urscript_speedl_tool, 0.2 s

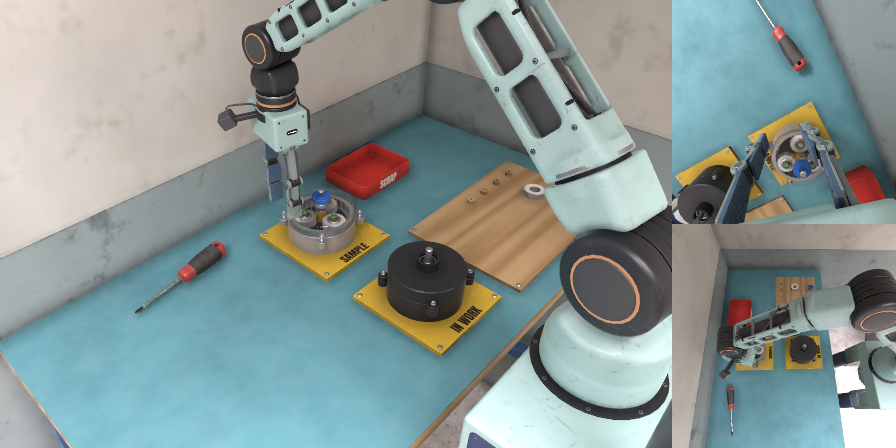R -97 590 860, 1 100 0, -53 0 85, 56. Base. Camera 1583, -1 60 80, 100 1 0

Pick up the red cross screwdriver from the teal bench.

speedl(in_tool([0.204, 0.078, 0.085, 0.00, 0.02, -0.48]), a=5)
rq_move(152)
set_base([0.000, 0.000, 0.00])
